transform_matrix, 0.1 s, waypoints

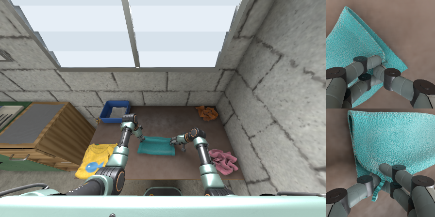R 449 -69 45, 11 58 -81, 1 81 58, 0, tips 0 -7 146, 12 6 148, -12 2 147. L 480 162 50, -9 -16 -98, 81 56 -16, 0, tips 0 -1 140, 12 -7 146, -12 0 143. Base. Head 0 50. Camera 131 0 826, 64 0 -77, 0 -100 0
right matrix: -0.994 0.012 0.108 0.449 0.072 0.813 0.578 -0.069 -0.081 0.582 -0.809 0.045; gripper: 0.000; thumb: 0.000 -0.007 0.146; index: 0.012 0.006 0.148; middle: -0.012 0.002 0.147
left matrix: -0.574 0.815 -0.085 0.480 0.815 0.557 -0.160 0.162 -0.083 -0.161 -0.983 0.050; gripper: 0.000; thumb: 0.000 -0.001 0.140; index: 0.012 -0.007 0.146; middle: -0.012 0.000 0.143
base: 0.000 0.000 0.000
head: 0.001 0.874

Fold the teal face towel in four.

right matrix: -0.998 0.054 0.041 0.462 0.068 0.822 0.566 -0.069 -0.003 0.567 -0.824 0.033; gripper: 0.001; thumb: 0.000 0.025 0.124; index: 0.012 -0.023 0.131; middle: -0.012 -0.023 0.132
left matrix: -0.575 0.812 -0.099 0.493 0.816 0.560 -0.144 0.164 -0.062 -0.164 -0.985 0.035; thumb: 0.000 -0.018 0.129; index: 0.012 0.015 0.134; middle: -0.012 0.015 0.134
head: 0.001 0.857
